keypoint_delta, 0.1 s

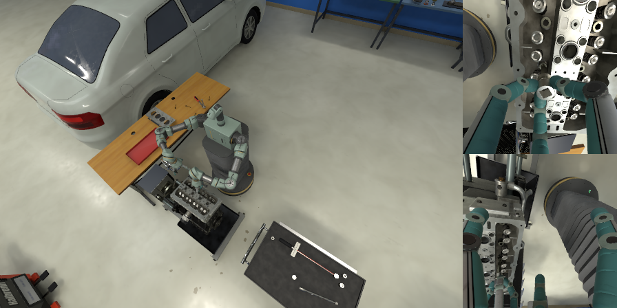R -561 1490 731, 14 99 5, 75 -14 65, 142, tips 0 -82 147, 71 41 147, -71 41 147. L -411 1549 559, -8 98 -17, 0 -17 -98, 14, tips 0 24 145, 9 -5 145, -10 -5 145. Base. Camera 2515, -7 87 49, 100 9 0

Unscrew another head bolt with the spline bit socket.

R500500500t500500500i499500500 L497502500504499488495503513t499466478i474522475m530526468 B500500500
